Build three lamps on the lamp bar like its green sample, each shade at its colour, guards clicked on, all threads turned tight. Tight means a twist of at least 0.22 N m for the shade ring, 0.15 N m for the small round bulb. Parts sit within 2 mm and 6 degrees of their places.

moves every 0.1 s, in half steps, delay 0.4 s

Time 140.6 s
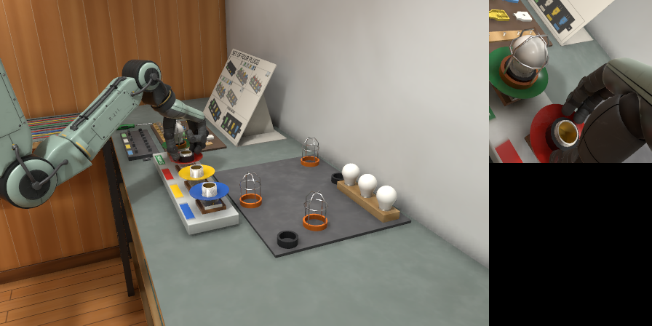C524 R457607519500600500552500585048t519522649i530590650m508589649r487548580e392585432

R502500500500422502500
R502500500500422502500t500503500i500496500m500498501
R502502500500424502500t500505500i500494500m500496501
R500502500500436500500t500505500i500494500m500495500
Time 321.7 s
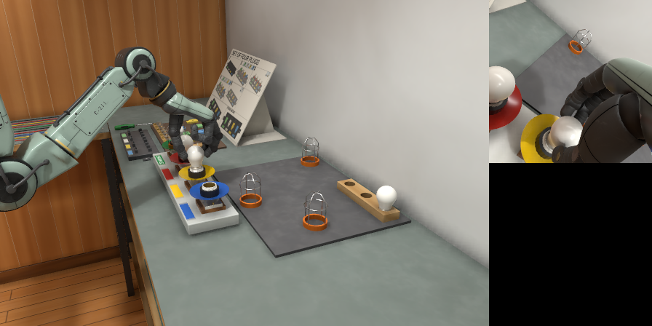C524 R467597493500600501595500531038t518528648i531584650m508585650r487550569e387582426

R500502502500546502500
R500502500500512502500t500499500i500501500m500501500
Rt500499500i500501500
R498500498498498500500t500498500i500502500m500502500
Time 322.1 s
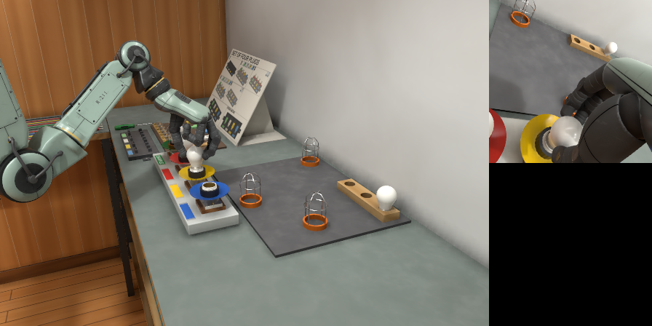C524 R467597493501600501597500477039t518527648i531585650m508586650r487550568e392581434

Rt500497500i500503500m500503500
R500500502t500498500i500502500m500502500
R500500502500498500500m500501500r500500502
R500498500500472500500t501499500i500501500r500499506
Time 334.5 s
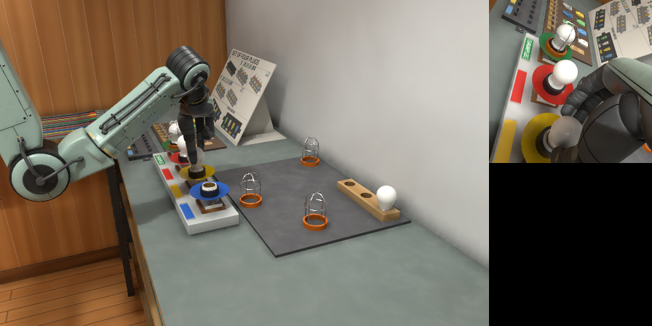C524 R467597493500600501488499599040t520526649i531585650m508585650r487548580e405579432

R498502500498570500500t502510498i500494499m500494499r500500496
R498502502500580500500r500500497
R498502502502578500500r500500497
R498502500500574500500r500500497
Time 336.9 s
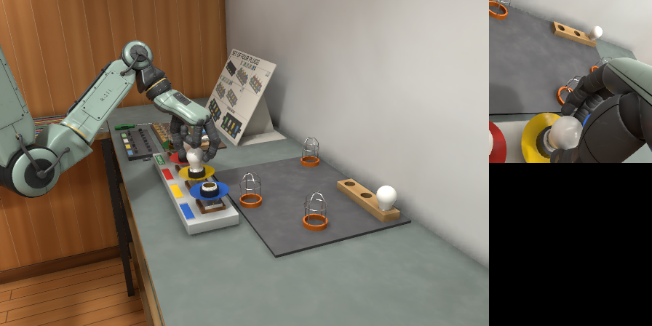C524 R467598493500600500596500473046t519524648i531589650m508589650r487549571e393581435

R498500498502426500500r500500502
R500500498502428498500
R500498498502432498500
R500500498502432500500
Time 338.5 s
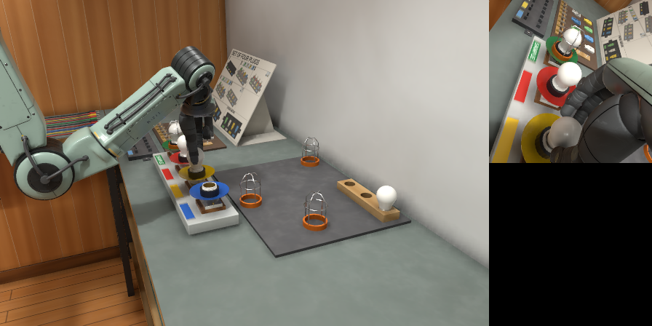C524 R467598493501600500485500599040t520526649i531585650m508585650r487548579e406579432

R498502500500566500500t501510498i500494499m499493498r500500496
R498502502500574500500r500500497
R498502502500578500500r500500497
R498502500500576498500t502510498m500494499r500501497
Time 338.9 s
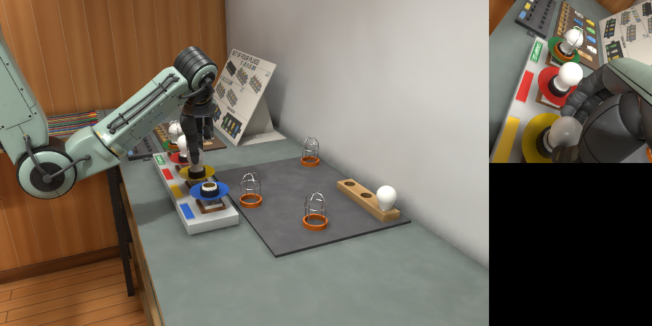C524 R467598493500600500502500600038t519528648i531585650m508585649r487548576e402580431

R500502500500572498500r500501497
R500502502500570500500
R498502502500568500500r500501497
R498502502498568498500
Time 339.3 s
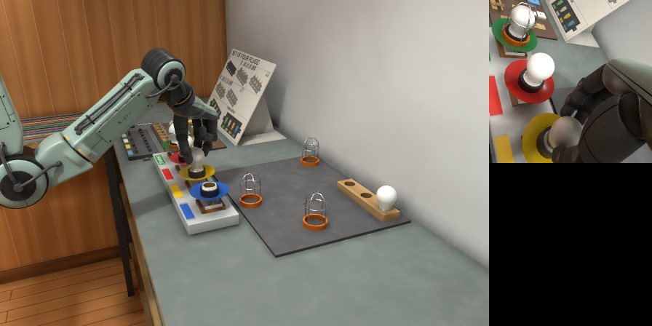C524 R467598493499600500555500584037t519528648i531584650m508585649r487549572e390581426

R498502502498568500500
R500502502500568500500r500501498
R500502502500570500500
R500502502498574500500t501505499i500498499m500497499r500501500
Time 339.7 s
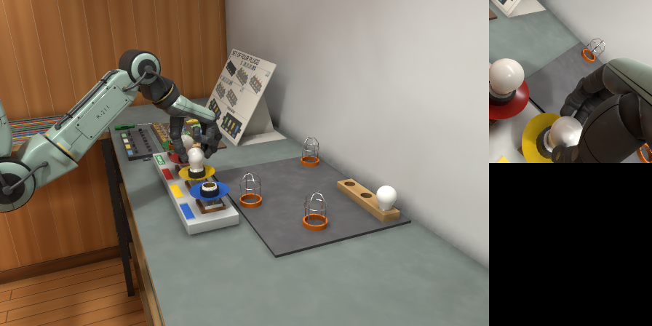C524 R467598493500600500592500539037t519528648i531584650m508585650r487550569e386582424

R500502502498574502500t499500500i500501500m500501500r500499501
R500500502500536500500t500499500
R498498502498478500500i500501500m500501500
R498498498498440500500t501499500i500501500
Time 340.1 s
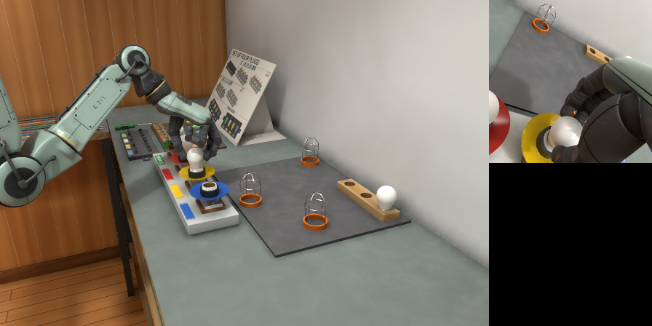C524 R467598493500600501600500493038t519528648i531584650m508585650r487551567e390581430

R498498496500428500500t500498500i500502500m500501500
R500498498502426500500t500497500i500503500m500503500
R500500500502428500500t500498500
R500500500502430500500i500502500r500500501
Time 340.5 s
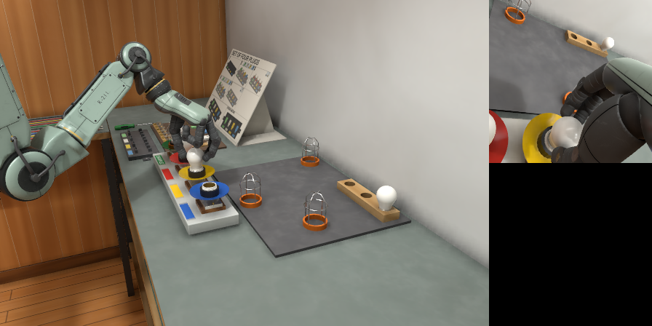C524 R467598493500600499600500499041t519526648i531586650m508587650r487550568e390581430

R500500500502430500500r500499506
R500500498502430500500t501499500r500499507
R502500498500430500500r500499507
R502500498500430500500r500499505
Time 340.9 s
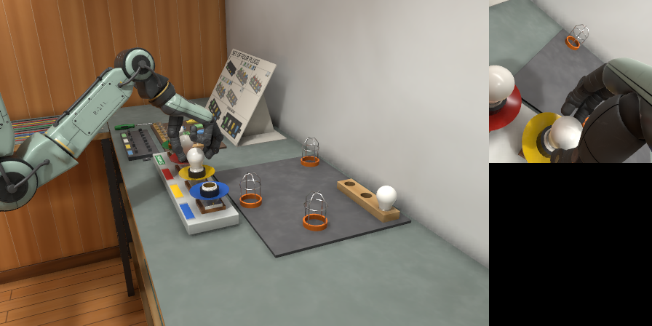C524 R466598493500600500586501551046t519524648i531589650m508590650r487550569e386582425

R502498500502430500500r500500504
R502498500502428500500t500501501i499499500m500498500r500500503
R500500498500428500500t500504501i499496500m500495500
R502500498500430502500m500495500
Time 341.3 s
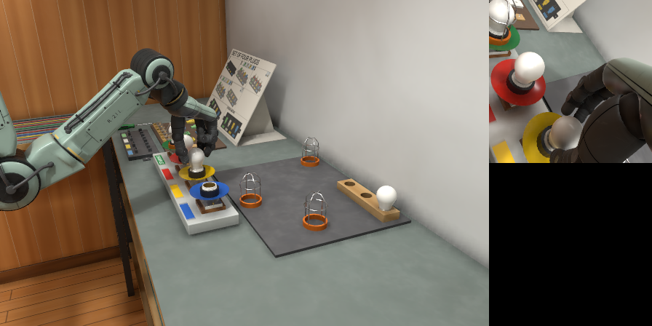C524 R466598493500600500548500588047t519523648i531589650m508590650r487548577e391581427

R502500500500446502500t500505500i500496500m500495500
R500500500498468502500t500502499i500501500m500499499
R500500500498494502500t500506499i500499500m500498499r500500498
R500502500500518502500t500510498i500497500m500496499r500500496
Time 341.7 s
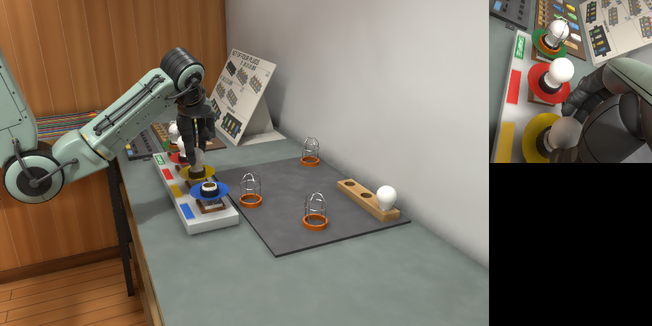C524 R467598493501600501490499600041t520526649i530586650m508586650r487548580e403580431

R498502500500544500500t500511498i500495499m500495499
R498502500500562500500t501512498i500495499m500494499r500500496
R498502502500572500500i499495499r500500497
R498502502500578500500r500500497
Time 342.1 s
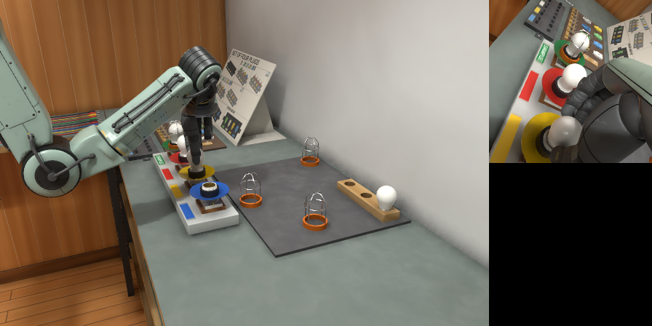C524 R467598493500600500492500600038t519528649i531585650m508585650r487549577e406579432

R498502502500578500500t502512498r500501497
R498502502500572498500r500501497
R500502502500570498500
R500502502500568500500t503512498m500494498r500501497
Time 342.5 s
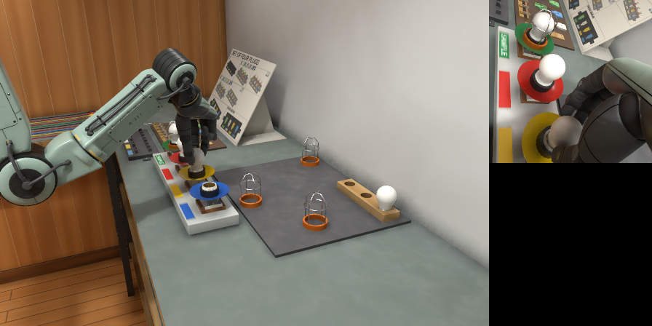C524 R467598493499600500539500592038t519528649i531584650m508585650r487549574e393581427

R500502502500568500500
R500502502498568498500
R500502502498570498500r500501498
R500502504500570500500
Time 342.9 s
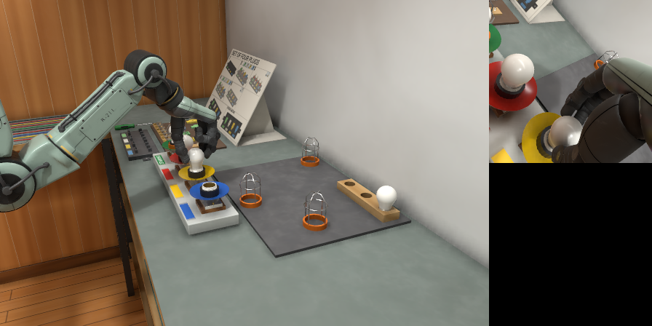C524 R467598493499600501584500554037t519528649i530585650m508585650r487550570e386582424

R500502504500572500500t501507499i500497500m500497500r500501500
R500502502498574500500t500501500i500499500m500499500r500499501
R500502502498562500500t500499500i500501500m500501500
hold
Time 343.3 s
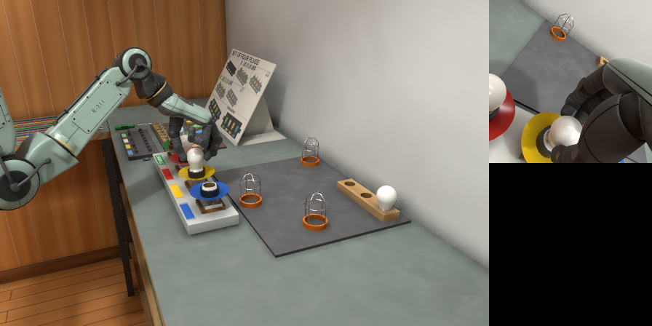C524 R467598493500600501600500505037t519528649i530585650m508584650r487551567e388582427

R500500502500502502500t501499500i500501500m500501500
Rt501499500i500501500
Rt501496500i500504500m500503500
Rm500504500
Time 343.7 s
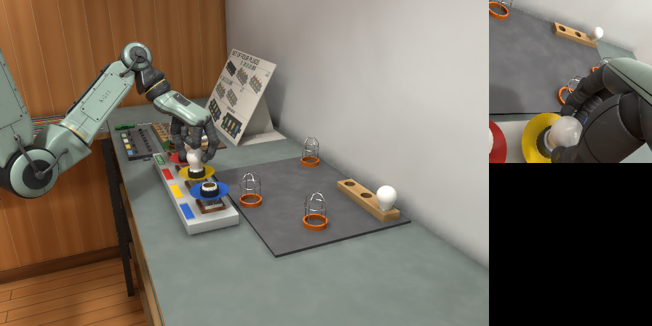C524 R467599493500600500596500471041t519526649i531586650m508586650r487550568e392581435

Rt500497500i500502500m500503500r500500501
R500500500500488500500m500501500r500499505
R500498500500456500500r500499506
R500496498500432500500r500498507
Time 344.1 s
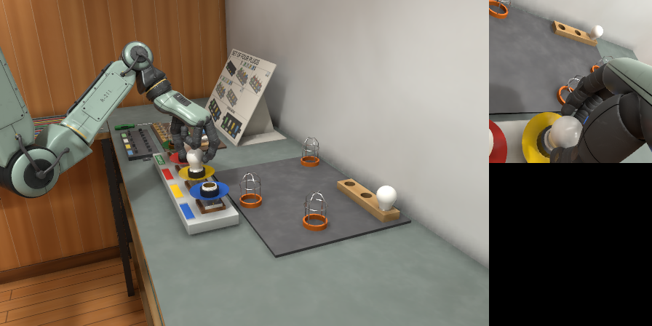C524 R467598493500600500596500473047t520523649i531589650m508589650r487550568e392581435

R500496496500426498500r500499506
R500498498502428498500r500500505
R500498500502430500500
R500496498502430500500
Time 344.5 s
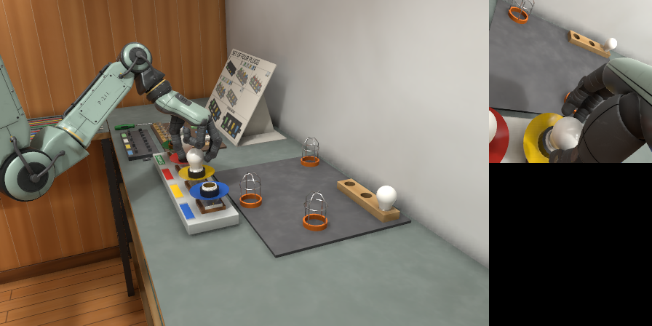C524 R467598494499600500600501502048t520522649i531589650m508590650r487549575e390581430

R500496498502432498500
R500498498500432500500
R500498498500430500500
R500498498502428500500t500502500i500498500m500498500
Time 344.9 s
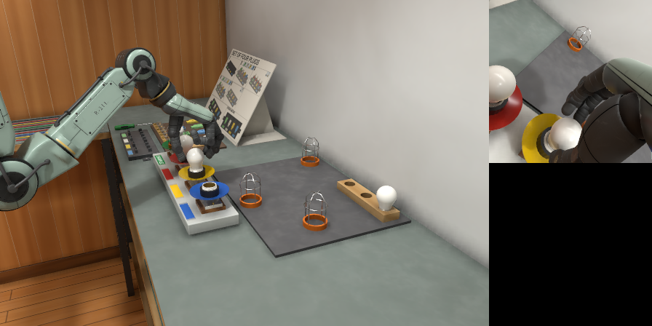C524 R467597493500600500581500559048t520522649i531589650m508590650r487549579e387582425

R500500498502428500500t500506500i500495500m500495500
R502500498500430502500i500495500m500495500
R502500498500448502500t500505500i500495500m500495500
R502500498500470502500t500502500i500499500m500499500
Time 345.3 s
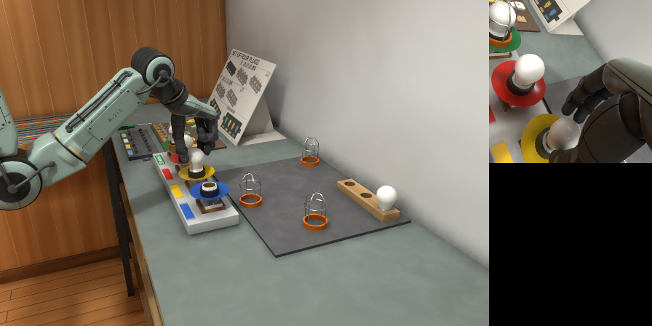C524 R466597493500600500546500589048t520522649i531589650m508590650r487549580e391581427

R500500500498486502500t500506499i500498500m500498499r500500498
Rt500510498i499496499m500496498r500500496
R498500500500500500500
Rt500512498i499493499m500494499r500500497
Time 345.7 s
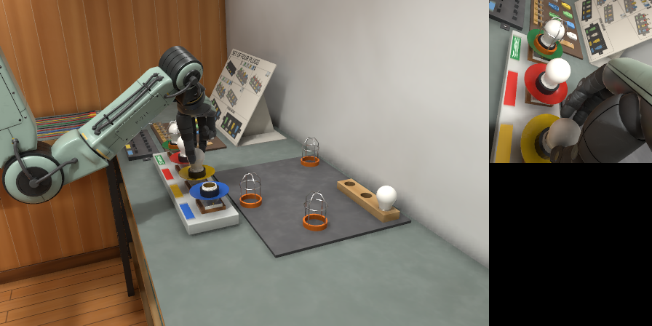C524 R467597493500600501508499600039t520527649i531584650m508585650r487549580e400580430

R500500500500502500500t500514497i500492498m500493498r500500497
R500500500500512500500t501520495i499489498m500490497r500500497
R500500500500526500500t501522494m500490497r500500497
R498502500500548500500t502522494i499489497m499489497r500501497
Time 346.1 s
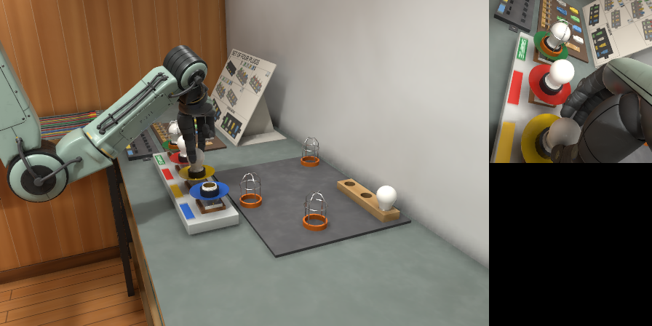C524 R467597493500600500506500600036t520529649i530584650m508584649r487549576e401580430

R498502500500568500500r500501497
R500502500500574500500r500501497
R500502500500572500500
R500500500500570500500r500501498
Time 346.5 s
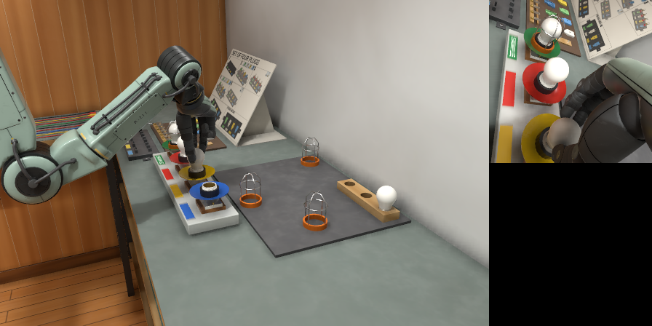C524 R467597493500600500526500596035t519529648i531583650m508584650r487549572e396581429

R500500500500558498500
R500502500498544498500t505522495i498490498r499502499
R500500500498530500500
R500500500500498500500t508522495
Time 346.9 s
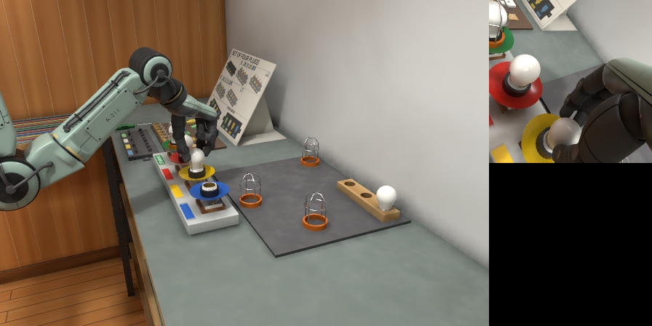C524 R467597493499600501576500565034t517529648i532582650m508584650r487551568e387582425

hold
hold
hold
hold
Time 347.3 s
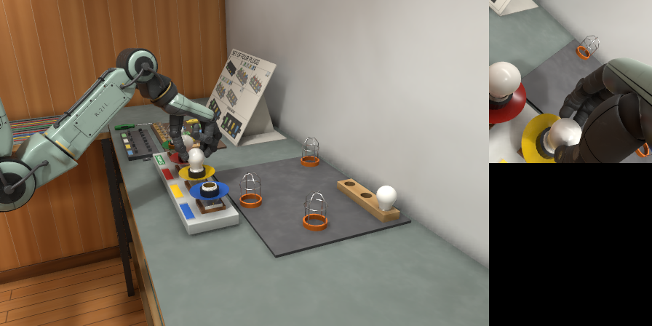C524 R466597493500600500584500554034t517529649i532582650m507584650r486552568e386582424

R502502500500508500500
R502502498500514500500
R500502498500524502500
R500502500500534502500t508522494i497489497
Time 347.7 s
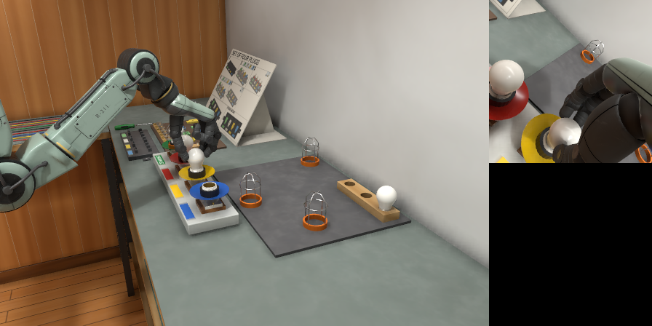C524 R466597493500600500583500556034t518529649i532582650m507584650r486552568e386582424

R500502500498540500500
R500502500498540500500
R500504500500540500500
R502504498500540500500
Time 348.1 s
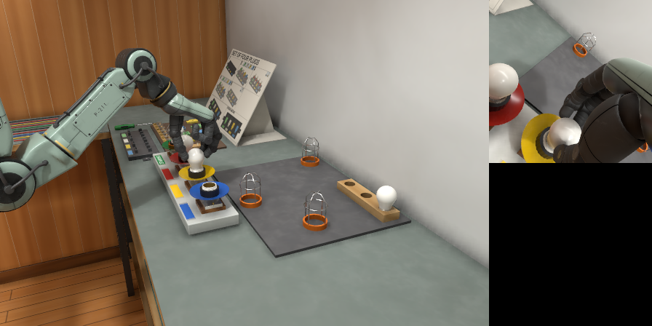C524 R467597493500600501592500539034t517530649i532582650m508584650r486552568e386582425

R502504498498540502500t510521495m500488496
R500506498498540502500
R500506498498540500500
R500506498498538500500
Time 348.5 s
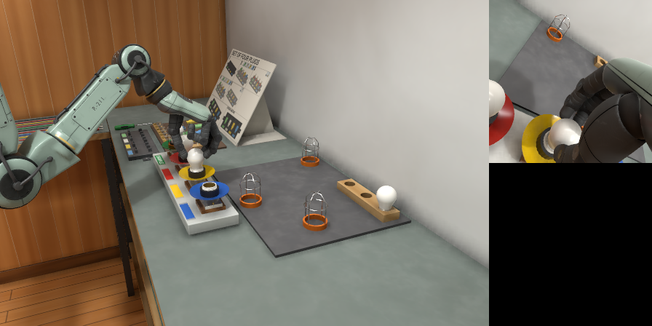C524 R467597493500600501599500515033t517530648i531581650m508584650r486552568e388581427

R500506496498526502500
Rt502520495i498493499m499487496
hold
hold
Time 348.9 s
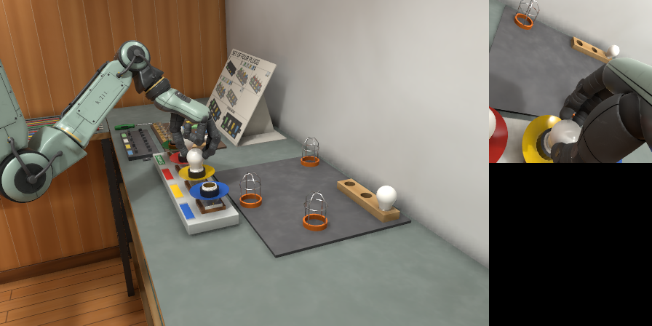C524 R467597494501600501599499487031t523531649i531579649m508584650r486552568e391581433

R496506494t500510498i500497499m500493498
R498504494t501500500i500500499m501500500
R498500496t500499500i500501500
R498496496t500499500m500501500
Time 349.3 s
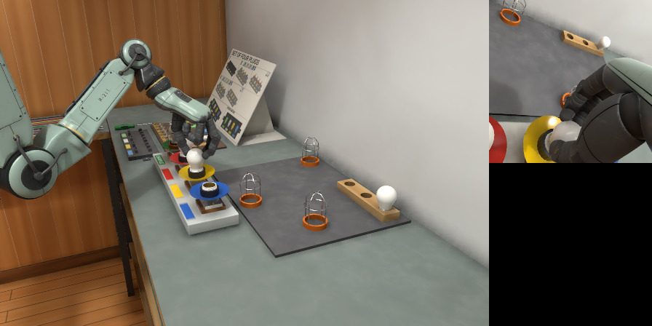C524 R467596494500600500598500482030t524532649i530578649m508585650r486552568e392581434

R498496498t500499500i500501500
Rt500499500i500501500m499501500
Rt500495500i500505500m500505500r500500501
Rt498493500i500510500m500506499r500498505
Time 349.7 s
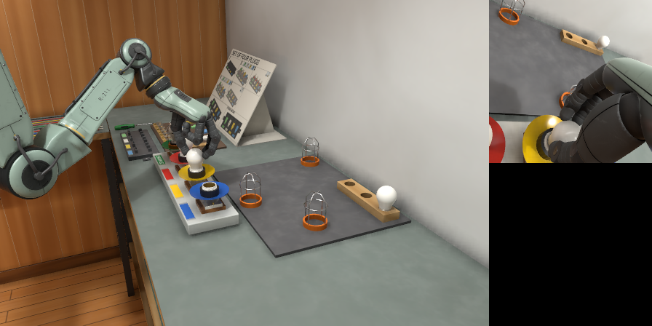C524 R467596493500600500598500482034t525530649i530580649m509586650r486552568e392581434

Rt496494500i500511500m500504499r500499506
Rt496496500i500507501m500500499r500499506
R502496500t497498500i500501500m500499500r501499506
R506482498t498497500i500501500m500501500r501498505
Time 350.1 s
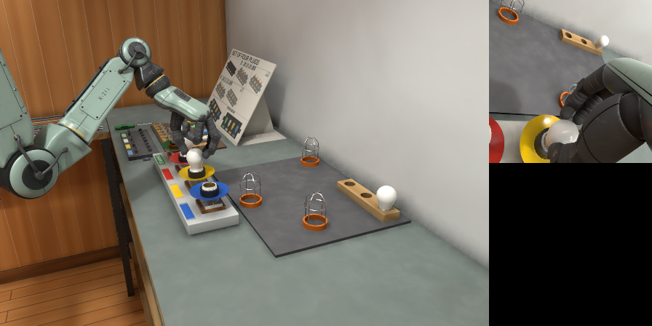C524 R467596493500600500598500482045t524525649i531587649m508591650r486551571e392581434

R514468495t499497500r501498504
R547468487
R580480477
R608496471500502500500r500500501
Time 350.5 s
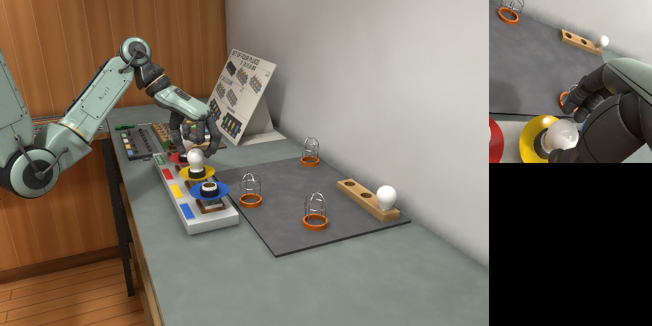C524 R467594493500600500598500482050t520522649i531591650m508591649r487550577e393581435

R622508466
R627512464500502498500
R627512464500504498500
R627512464
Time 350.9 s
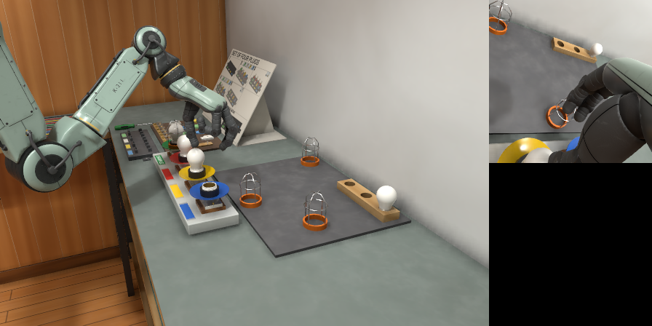C524 R486590488499600500598501481054t520520649i531592650m508593649r487548579e401579440

R627512464500502496500
R627512464500502496500
R627512464
R627512464500502496500
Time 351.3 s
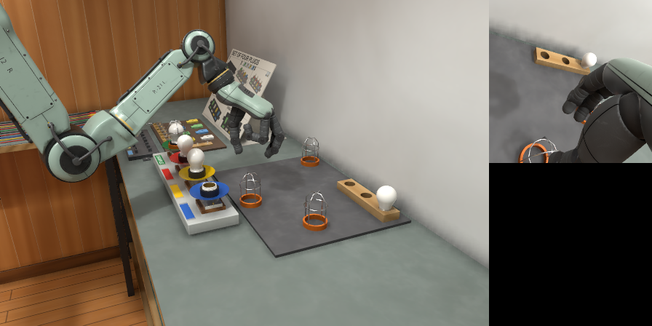C524 R514593480498600500598502480054t520520649i531592650m508593649r487548580e416574443

R625512464500504496500
R616510467
R606510471
R594508472500502496500
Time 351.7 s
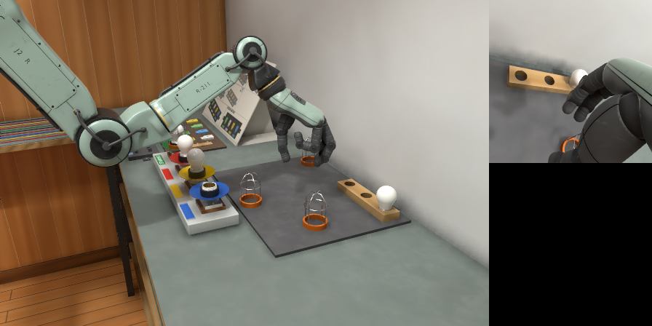C524 R542596471498600500598502478054t520520649i531592650m508593649r487548580e434566443

R582508477
R575508481
R565514482
R549524487
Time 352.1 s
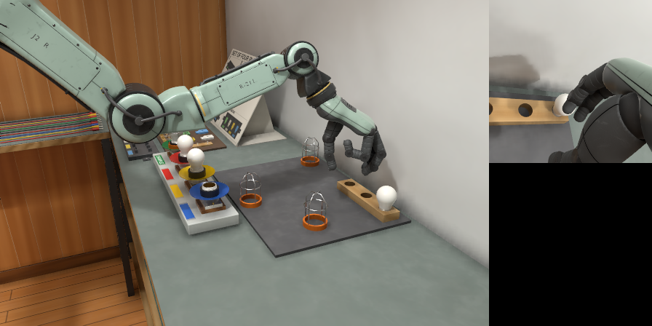C524 R562597465498600500597502477054t520520649i531592650m508593649r487548580e451554443

R528524494
R512514499
hold
R498502502500502498500
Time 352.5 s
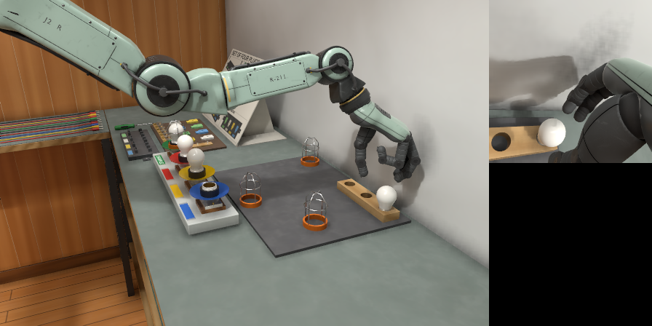C524 R576601461499600500597501477054t520520649i531592650m508593649r487548580e463541443

hold
R500500500
R502504500
R500516500
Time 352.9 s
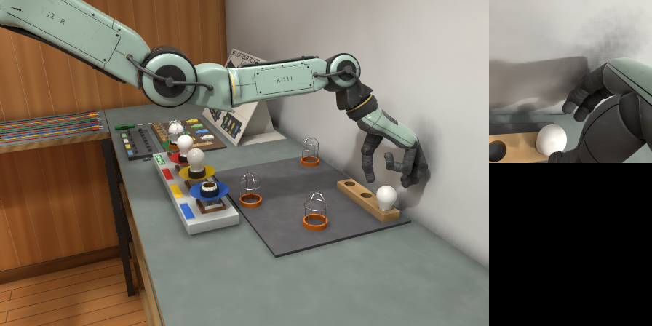C524 R577602461500600500597500476054t520520649i531592650m508593649r487548580e464540443

R500528502
R500534502
R500534502t500504500i500498500m500497500
R500532500t500507500i500494500m500494500
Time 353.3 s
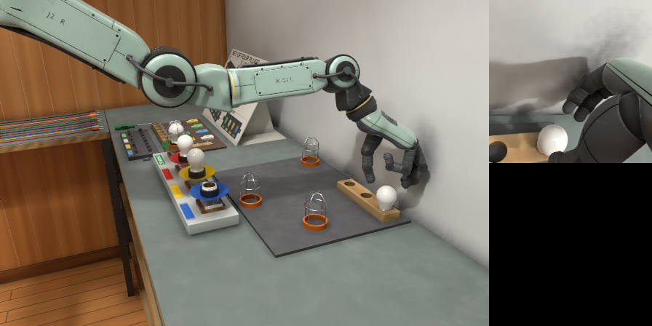C524 R577604461500600500597500476054t520520649i531592650m508593649r487548580e464540443

R500522500t500510500i500491500m500491500
R500514500t500511500i500489500m500490500
R500508500t500511500i500489500m500489500
Rt500501499i500501500m500501500
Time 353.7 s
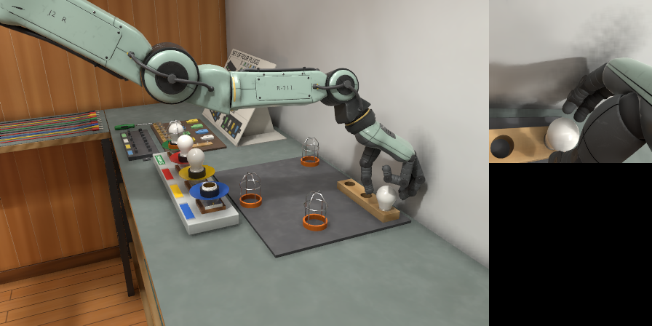C524 R577612462500600500597500476045t520524649i531589650m508588649r487548580e465538443

Rt501507498i499501499m500500499r500500498
Rt501511497i499500499m500499498r500500496
R500504500i499497499m500496498
Ri500494499m500494498r500500496
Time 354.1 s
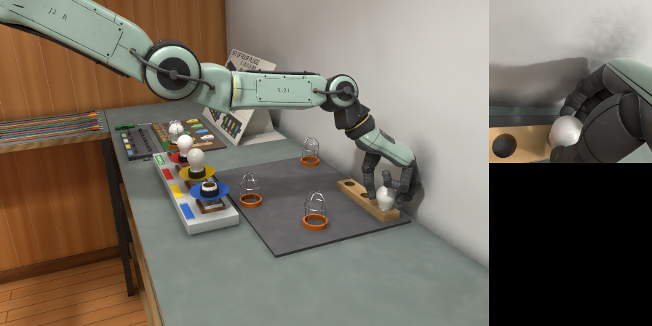C524 R578613461500600500597500476039t519526649i531584650m508584650r487548580e466537444

Rr500500497
R500494500r500500497
R500482500r500500497e498486498
R500468500e500468498
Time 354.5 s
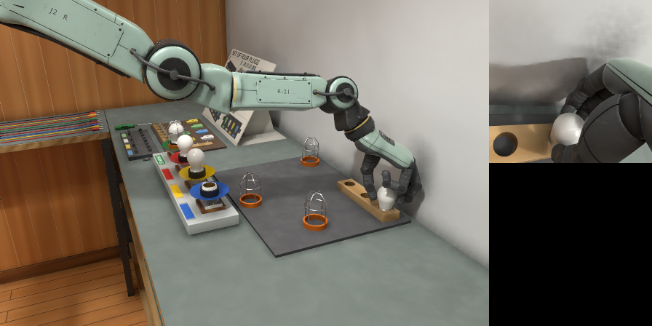C524 R577614462500600500597500476036t520529648i531585650m508584649r487549575e466537444

R500458500t500509498r500501497e498460498
R498460500e498462498
R500470500r500501497e500464498
Re502478498
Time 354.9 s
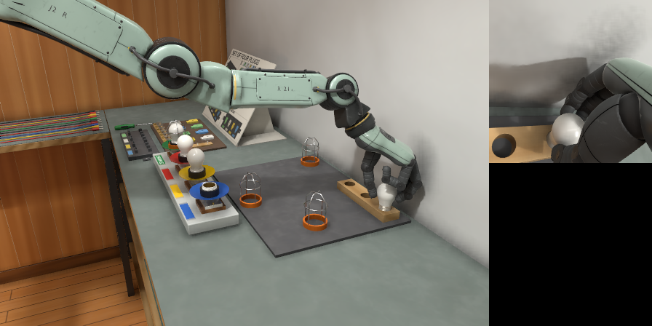C524 R578610462500600500597500476036t520529648i531584650m508584649r487549572e466534444

Rr499501498
R500500500
hold
hold
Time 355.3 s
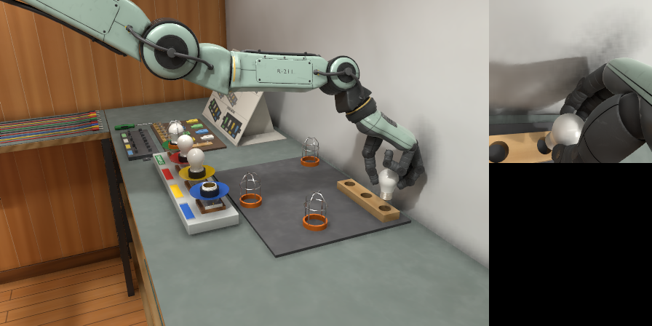C524 R578604462500600500597500476035t519530648i531584650m508584649r487550569e466526444

R494480500500494500500
R486462499500488500500
R474462500500482500500
R464470502502478500500t502508499i499495499r500501500
